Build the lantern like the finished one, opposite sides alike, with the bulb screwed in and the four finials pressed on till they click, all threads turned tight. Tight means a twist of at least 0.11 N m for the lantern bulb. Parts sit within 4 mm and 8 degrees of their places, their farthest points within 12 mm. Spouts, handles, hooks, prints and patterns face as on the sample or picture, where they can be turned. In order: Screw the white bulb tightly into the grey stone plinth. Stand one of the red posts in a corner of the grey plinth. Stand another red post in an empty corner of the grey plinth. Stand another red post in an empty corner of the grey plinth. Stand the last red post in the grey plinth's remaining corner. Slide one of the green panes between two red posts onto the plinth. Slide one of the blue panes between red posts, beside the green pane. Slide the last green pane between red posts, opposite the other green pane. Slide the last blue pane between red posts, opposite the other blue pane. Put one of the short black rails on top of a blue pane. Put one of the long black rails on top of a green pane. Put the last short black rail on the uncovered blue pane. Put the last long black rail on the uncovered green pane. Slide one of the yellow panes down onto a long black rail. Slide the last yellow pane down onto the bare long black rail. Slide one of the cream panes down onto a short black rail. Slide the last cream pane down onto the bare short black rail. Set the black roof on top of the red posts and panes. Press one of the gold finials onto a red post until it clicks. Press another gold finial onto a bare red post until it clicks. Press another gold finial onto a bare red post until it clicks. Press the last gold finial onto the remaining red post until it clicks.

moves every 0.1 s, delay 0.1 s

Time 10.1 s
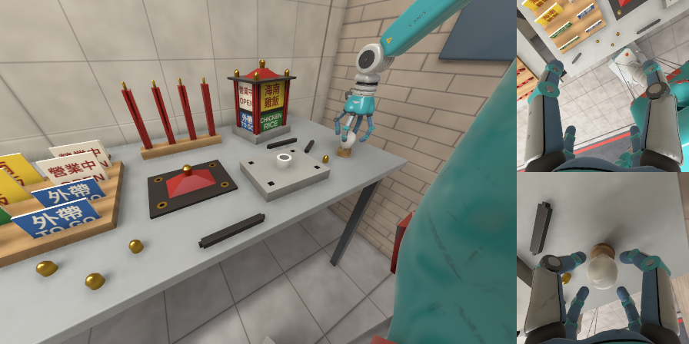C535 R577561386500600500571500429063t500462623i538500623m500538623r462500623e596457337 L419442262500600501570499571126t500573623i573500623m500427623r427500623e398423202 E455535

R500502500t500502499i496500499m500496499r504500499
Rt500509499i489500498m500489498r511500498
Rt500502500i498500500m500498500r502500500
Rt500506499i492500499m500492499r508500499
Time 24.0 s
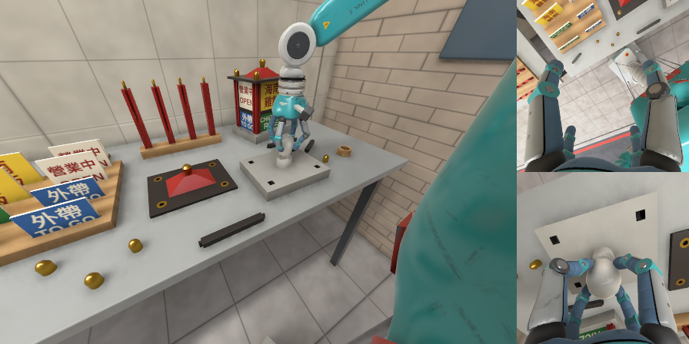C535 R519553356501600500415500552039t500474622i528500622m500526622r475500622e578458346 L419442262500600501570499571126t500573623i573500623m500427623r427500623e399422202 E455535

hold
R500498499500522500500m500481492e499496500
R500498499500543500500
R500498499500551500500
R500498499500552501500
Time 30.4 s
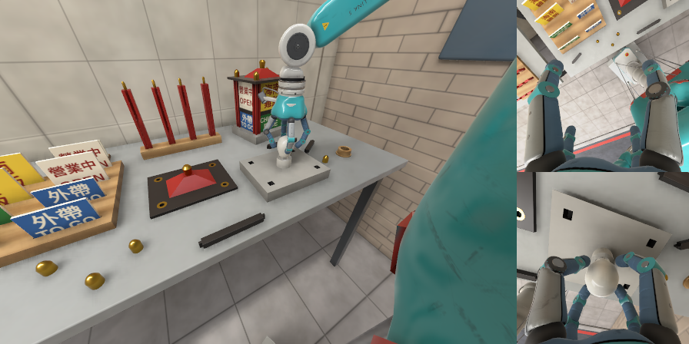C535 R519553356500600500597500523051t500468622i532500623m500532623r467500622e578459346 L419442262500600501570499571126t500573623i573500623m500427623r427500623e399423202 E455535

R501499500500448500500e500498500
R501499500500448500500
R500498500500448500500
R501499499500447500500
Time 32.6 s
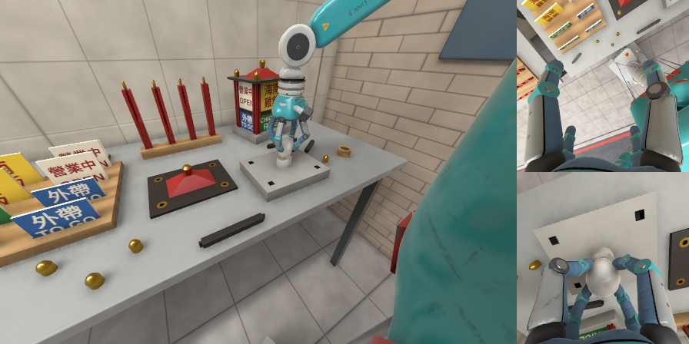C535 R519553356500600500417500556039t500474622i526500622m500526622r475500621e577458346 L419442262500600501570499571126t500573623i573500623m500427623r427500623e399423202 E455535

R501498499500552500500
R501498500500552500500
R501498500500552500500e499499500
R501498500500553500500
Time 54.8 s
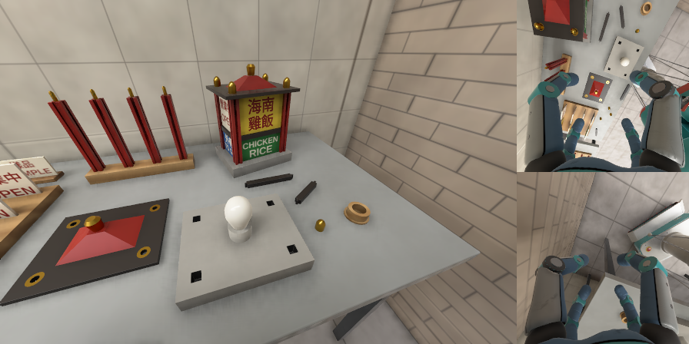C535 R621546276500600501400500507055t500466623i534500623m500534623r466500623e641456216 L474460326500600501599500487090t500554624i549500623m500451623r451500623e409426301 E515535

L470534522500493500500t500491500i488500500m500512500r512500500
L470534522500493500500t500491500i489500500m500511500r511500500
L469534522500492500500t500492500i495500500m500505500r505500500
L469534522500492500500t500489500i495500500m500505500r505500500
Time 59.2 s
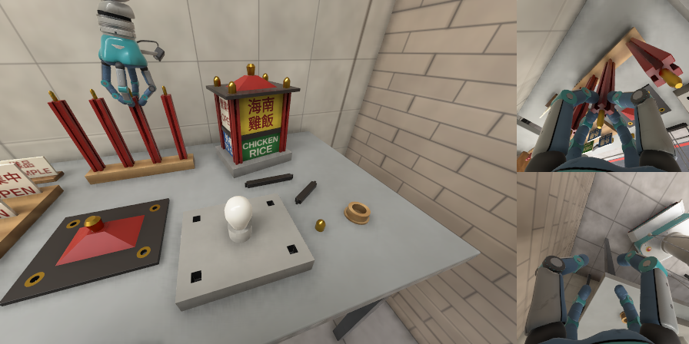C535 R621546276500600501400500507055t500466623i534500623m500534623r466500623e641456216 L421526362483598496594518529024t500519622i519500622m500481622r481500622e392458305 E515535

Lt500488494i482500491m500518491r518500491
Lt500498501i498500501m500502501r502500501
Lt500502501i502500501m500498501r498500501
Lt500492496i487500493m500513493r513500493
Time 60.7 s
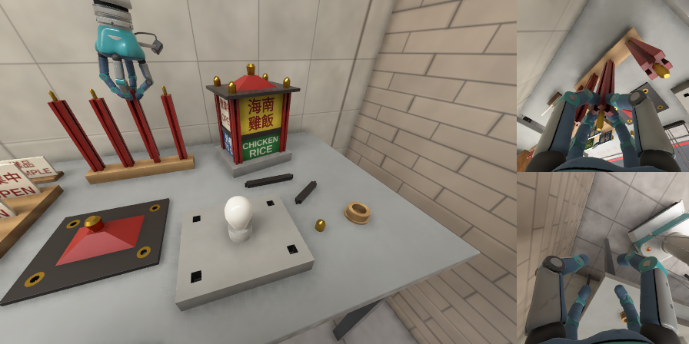C535 R621546276500600501400500507055t500466623i534500623m500534623r466500623e641456216 L422518362483598496594517529014t500514620i514500620m500486620r486500620e392454304 E515535

L527471489e509486502
L542488483e514493506
L549498480e519496509
L551500479499501500500
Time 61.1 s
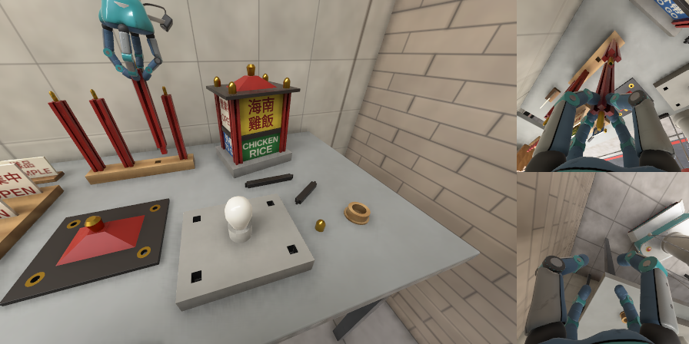C535 R621546276500600501400500507055t500466623i534500623m500534623r466500623e641456216 L438511356483598496594517528014t500514620i514500620m500486620r486500620e397450306 E515535

R500498499 L551500479
L551501479
L550501479
L550501479
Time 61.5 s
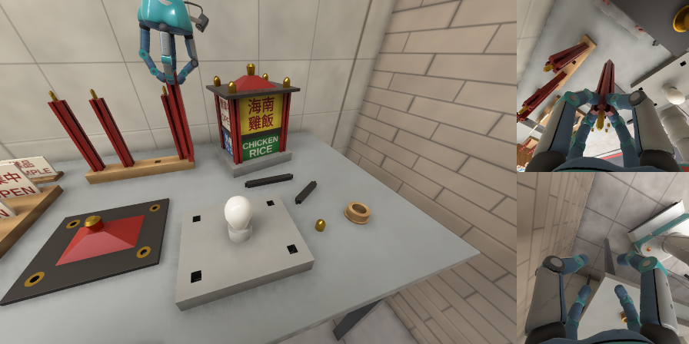C535 R621546276500600501400500507055t500466623i534500623m500534623r466500623e641456216 L460512348483598495594518528014t500514620i514500620m500486620r486500620e409450311 E515535

L550500479
L550500478
L549501475
L547502472
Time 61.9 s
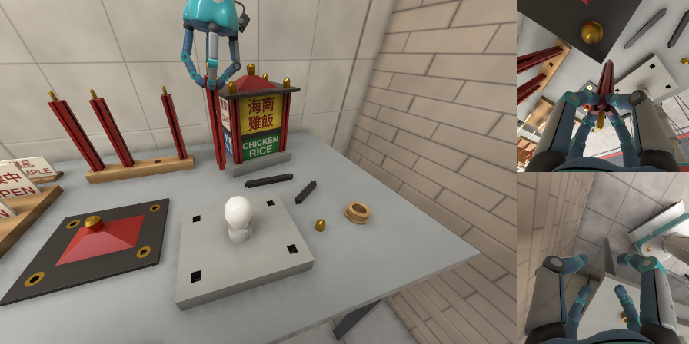C535 R621546276500600501400500507055t500466623i534500623m500534623r466500623e641456216 L482513338483598495595518528014t500514620i514500620m500486620r486500620e424451314 E515535

L543501468500501500500e534496500
L540501464e535497499
L535502459
L529503455
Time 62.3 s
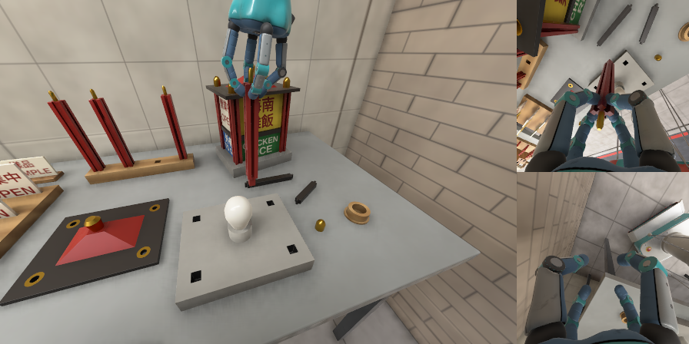C535 R621546276500600501400500507055t500466623i534500623m500534623r466500623e641456216 L500515323483598495595518527014t500514620i514500620m500486620r486500620e439450314 E515535

L522502451
L518502449
L514503450500500500500
L512503454
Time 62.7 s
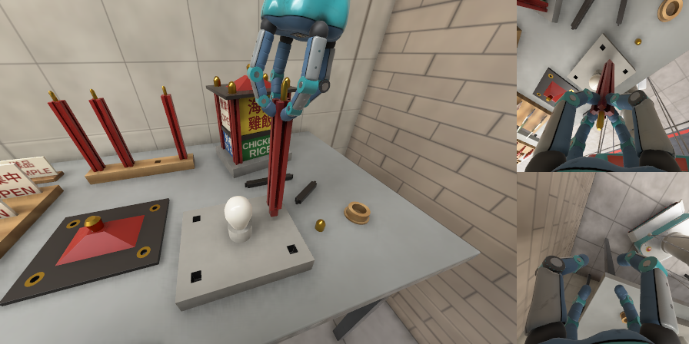C535 R621546276500600501400500507055t500466623i534500623m500534623r466500623e641456216 L509516302483599496595517527014t500514620i514500620m500486620r487500620e448449313 E515535

L509503465
L506503477
L502502489
hold
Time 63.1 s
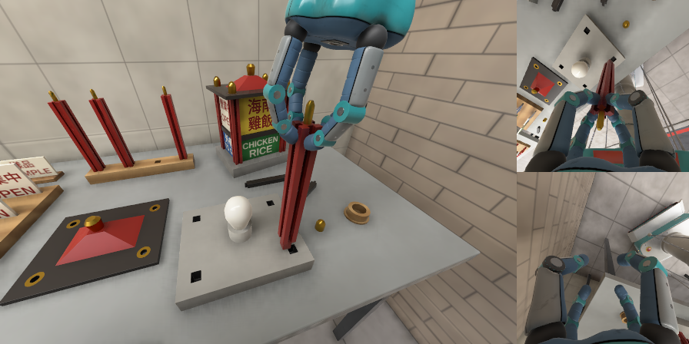C535 R621546276500600501400500507055t500466623i534500623m500534623r466500623e641456216 L512518291483599496595517527014t500514620i514500620m500486620r487500620e453449311 E515535

hold
hold
hold
hold
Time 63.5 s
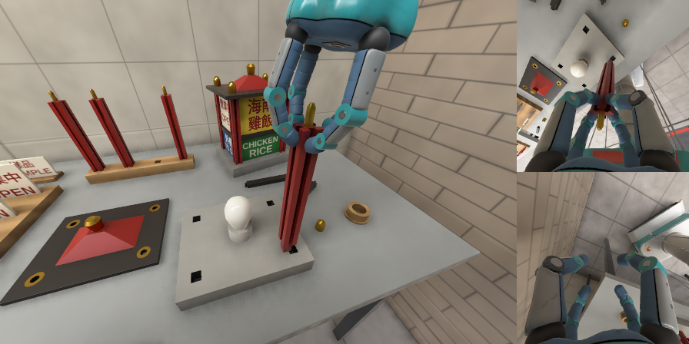C535 R621546276500600501400500507055t500466623i534500623m500534623r466500623e641456216 L512518291483599496595517527014t500514620i514500620m500486620r487500620e453449311 E515535

hold
hold
L503500501
L506502502
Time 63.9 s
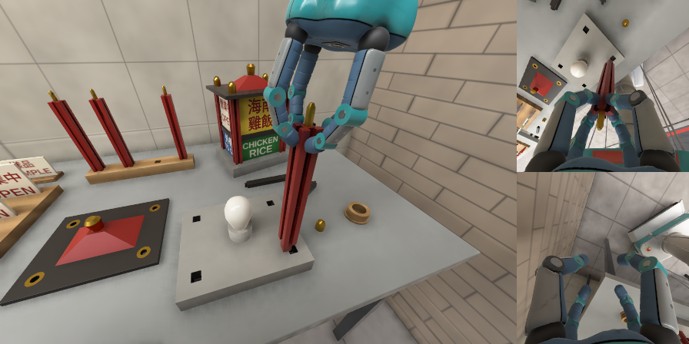C535 R621546276500600501400500507055t500466623i534500623m500534623r466500623e641456216 L512518292483599496595517527014t500514620i514500620m500486620r487500620e453449311 E515535

L506503501
L504503500501500499500
L502502500
hold
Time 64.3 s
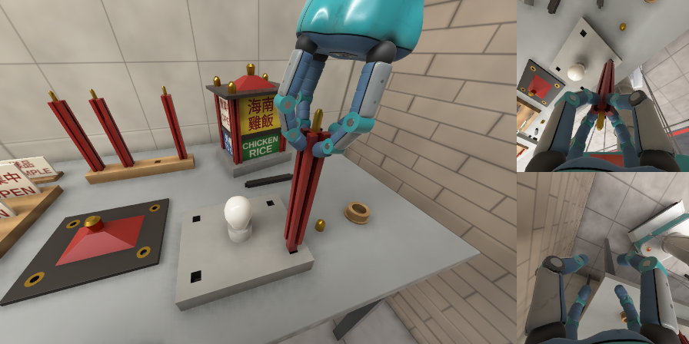C535 R621546276500600501400500507055t500466623i534500623m500534623r466500623e641456216 L515520292484599496595516527014t500514620i514500620m500486620r487500620e455451311 E515535

L500499499
Lt500482488i471499478r529499478
Li471499478r529499478
Li471499478r529499478
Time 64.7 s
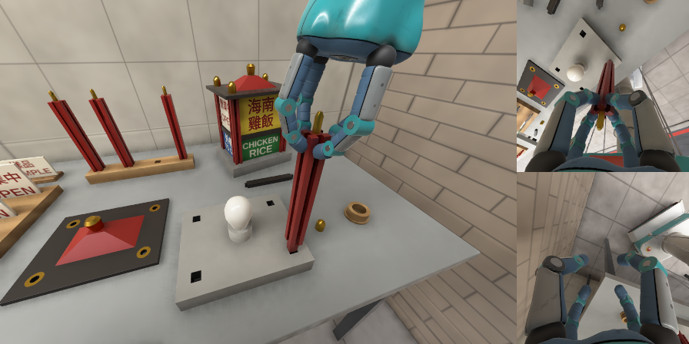C535 R621546276500600501400500507055t500466623i534500623m500534623r466500623e641456216 L515520292484599496595516527014t500514620i514500620m500486620r487500620e455451311 E515535

L500499499i471499478r529499478
L500502499i471499478r529499478
L500504499i471499478r529499478
L499504500i471499478r529499478
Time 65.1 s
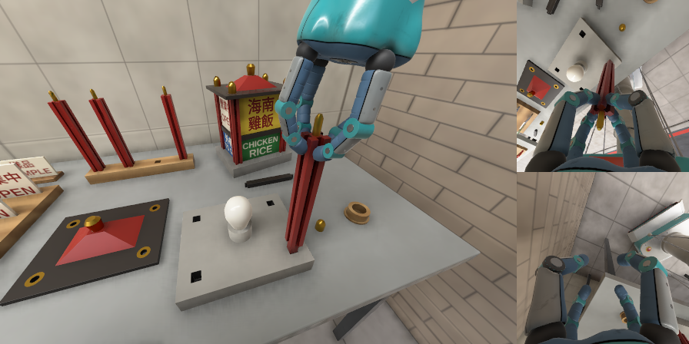C535 R621546276500600501400500507055t500466623i534500623m500534623r466500623e641456216 L515521292484599496595516527014t500514620i514500620m500486620r487500620e455451311 E515535

L499505500i471499478r529499478
L499507499i471499478r529499478
L499508499i471498478r529498478
L499508499i471498478r529498478
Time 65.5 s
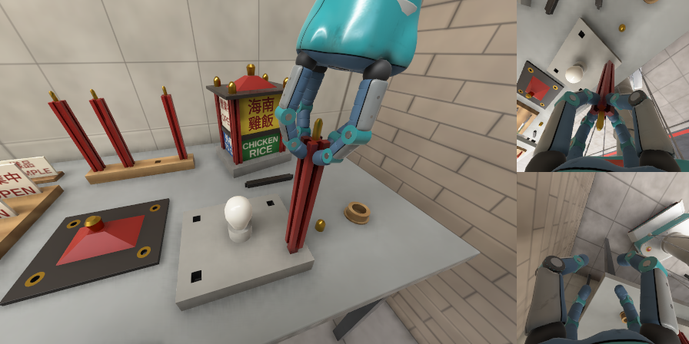C535 R621546276500600501400500507055t500466623i534500623m500534623r466500623e641456216 L515523292485599497595516527014t500514620i513500620m500487620r487500620e455452312 E515535

L499509499i471498478r529498478
L499511499i471498478r529498478
L499511500i471498478r529498478
L499511500i471498478r529498478
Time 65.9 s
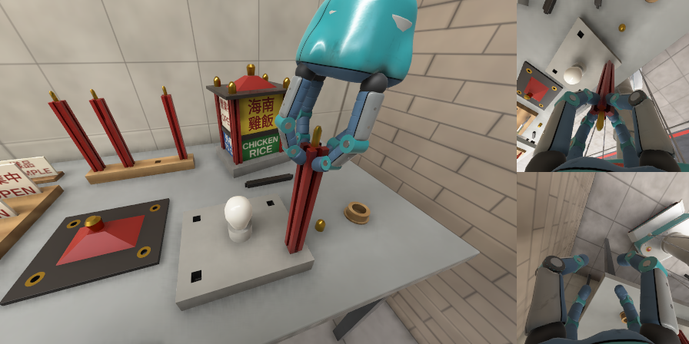C535 R621546276500600501400500507055t500466623i534500623m500534623r466500623e641456216 L515525293484599497595516527014t500514620i513500620m500487620r487500620e455453312 E515535

L498511499i471498478r529498478
L498510499499499500500i471498478r529498478
L499510499i471498478r529498478
L499512500t500481487m500529478
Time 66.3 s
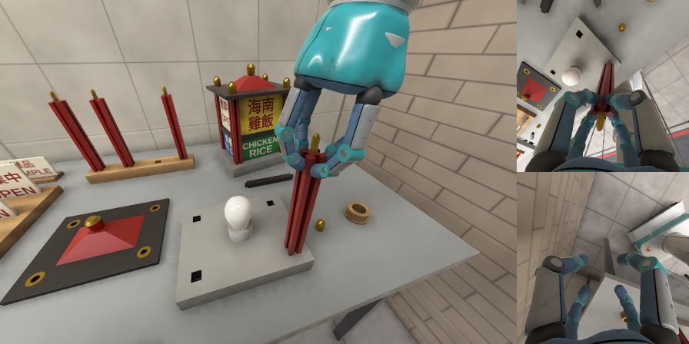C535 R621546276500600501400500507055t500466623i534500623m500534623r466500623e641456216 L515526293485599496595516527014t500514620i513500620m500487620r487500620e456455312 E515535

L498513500500500501500
hold
hold
L498508500
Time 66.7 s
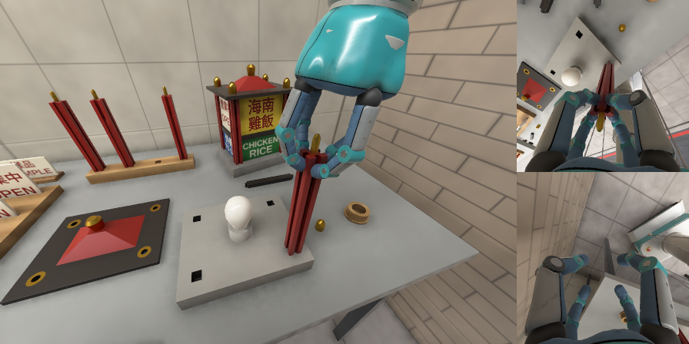C535 R621546276500600501400500507055t500466623i534500623m500534623r466500623e641456216 L515526293485599496595516527013t500513620i513500620m500487620r487500620e456455312 E515535

L498504500
L498500500
L498497499t500485491i477500485m500523485r523500485
L499497499t500495497i491500496m500509496r509500496
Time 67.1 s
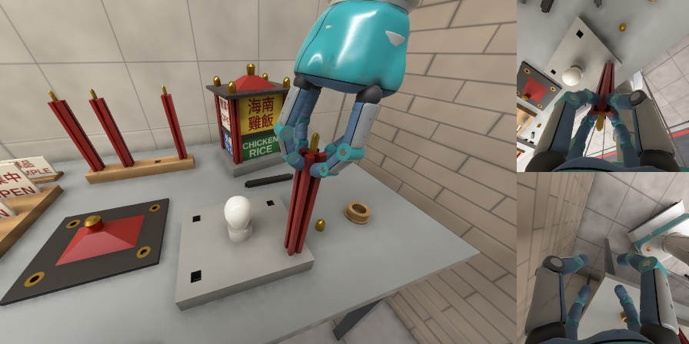C535 R621546276500600501400500507055t500466623i534500623m500534623r466500623e641456216 L515526292484599496595516527014t500514620i513500620m500486620r487500620e455454312 E515535

Lt500501500i501500500m500500499r499500500
Lt500502500i502500500m500499500r498500500
Lt500502499i502500499m500498499r498500499
Lt500503499i503500499m500497499r497500499
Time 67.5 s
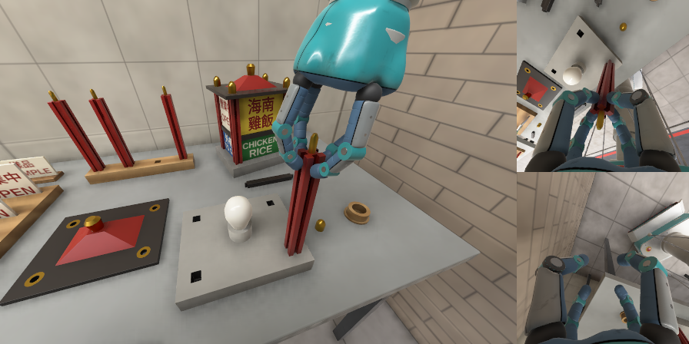C535 R621545276500600501400500507055t500466623i534500623m500534623r466500623e641456216 L515526292484599496595516527020t500517620i516500621m500484621r484500621e455454312 E515535

hold
Lt500501500i502500500r498500500
Lt500503502i504500502m500496502r496500502
Lt500505502i505500502m500495502r495500502
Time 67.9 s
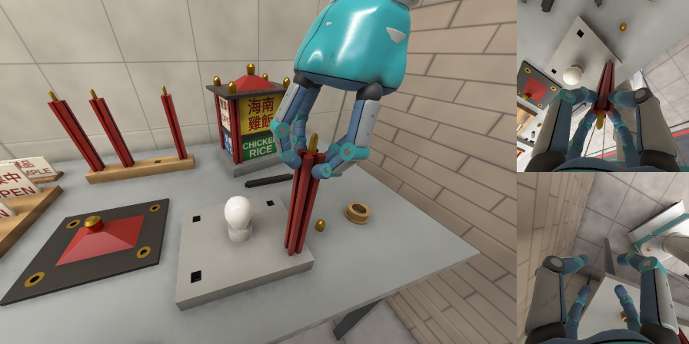C535 R621546276500600501400500507055t500466623i534500623m500534623r466500623e641456216 L515526292484599496595516527025t500519620i519500620m500481620r481500620e455454312 E515535

Lt500505502i506500502m500494502r494500502
Lt500504502
Li503500501m500497501r497500501
L500497499t500502501
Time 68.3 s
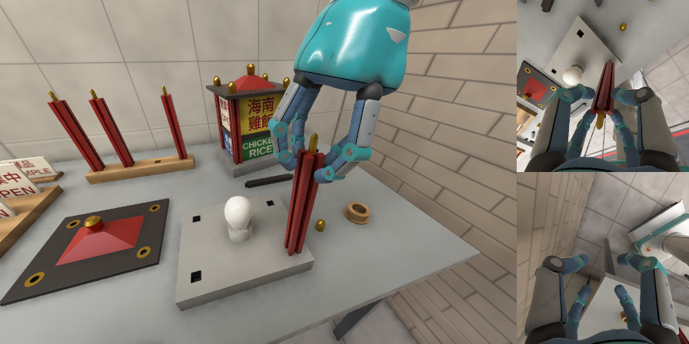C535 R621546276500600501400500507055t500466623i534500623m500534623r466500623e641456216 L515526292484599496595516527036t500525623i524500622m500476622r476500622e455454312 E515535

L500491499
L499481500
L498468501
L495459502t500505500i505500500m500495500r495500500
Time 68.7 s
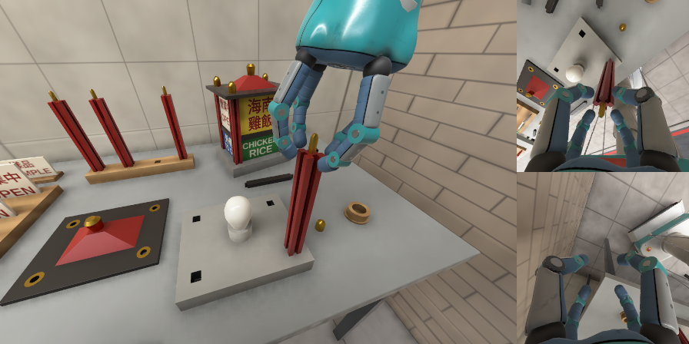C535 R621546276500600501400500507055t500466623i534500623m500534623r466500623e641456216 L514518293484599496595516527037t500526623i525500623m500475623r475500623e454450311 E515535

L482464508t500506500i507500500m500493500r493500500
L466475515500500499500e460484504
L456487521500500498500e450490505
L452495523500500498500
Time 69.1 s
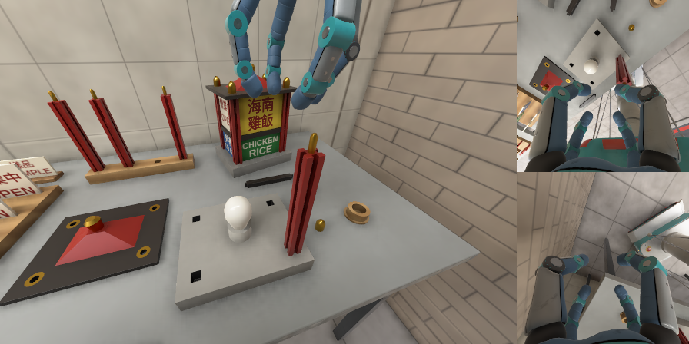C535 R621545276500600500400500507055t500466623i534500623m500534623r466500623e641456216 L502507299486599496595514527049t500531623i531500623m500469623r469500623e439443312 E515535

L451499523501500499500
L451499523501500499500
L451499523500500498500
L452499523
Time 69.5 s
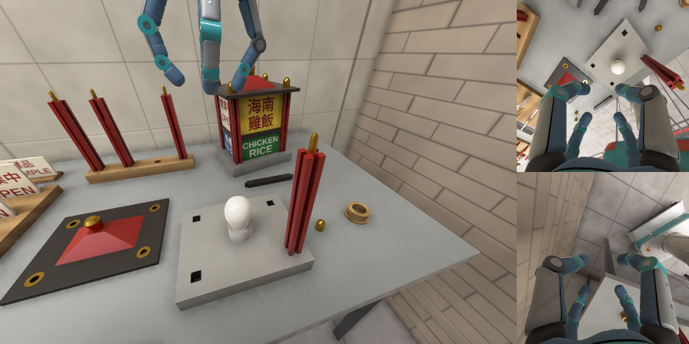C535 R621545276500600501400500507055t500466623i534500623m500534623r466500623e641456216 L481507309489599497595512528050t500531623i532500623m500468623r468500623e415444311 E515535

L452499523501500499500
L452499523501501498500e453500481
L452499524
L452499523501500498500
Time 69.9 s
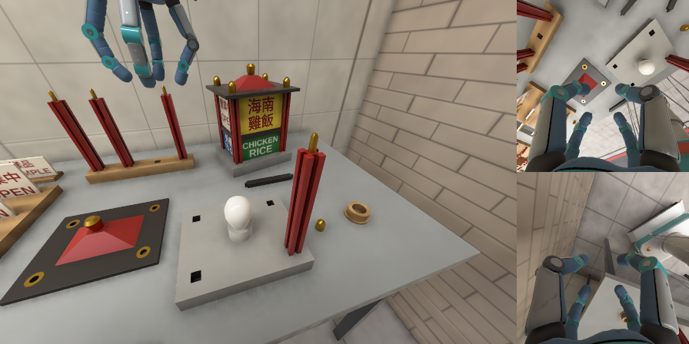C535 R621545276500600501400500507055t500466623i534500623m500534623r466500623e641456216 L459507319491600498596509527050t500531623i532500623m500468623r468500623e394445303 E515535

L452499523
L452499524500500498500
L452499524501500498500
L452500524501500498500
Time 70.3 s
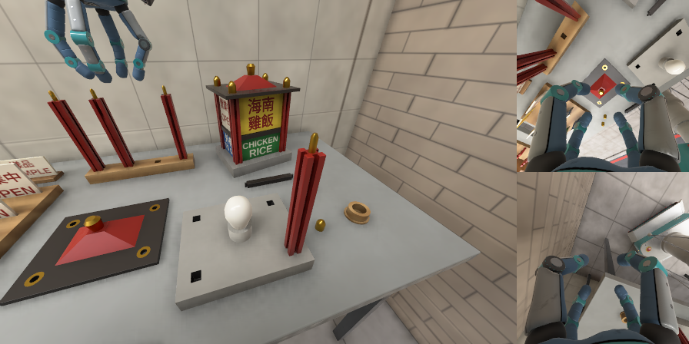C535 R621545276500600501400500507055t500466623i534500623m500534623r466500623e641456216 L438507330494600498596506527050t500531623i532500623m500468623r468500623e380447293 E515535

L452501524501500498500
L452503524
L452504524501500499500
L452504524501500499500e491501489
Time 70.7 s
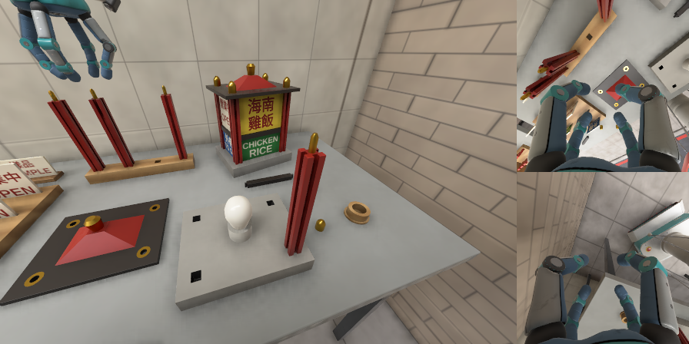C535 R621545276500600501400500507055t500466623i534500623m500534623r466500623e641456216 L417509340496600499596504528050t500531623i532500623m500468623r468500623e372449286 E515535

L452505524501500498500e494501493
L453506524
L454507523501500499500
L459506521501501499500
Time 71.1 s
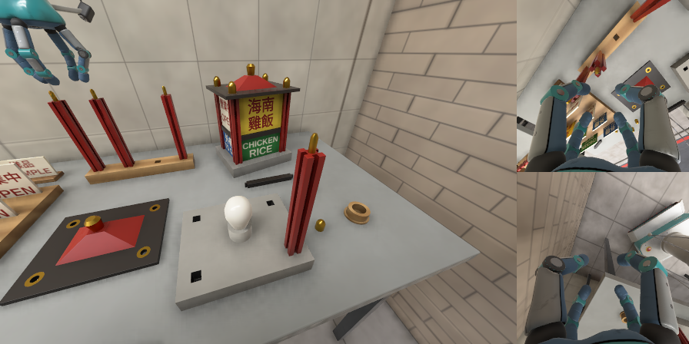C535 R621545276500600501400500507055t500466623i534500623m500534623r466500623e641456216 L396512350499600499596501528050t500531623i532500623m500468623r468500623e370450284 E515535

L469505515501501499500
L480504509
L490502504
hold
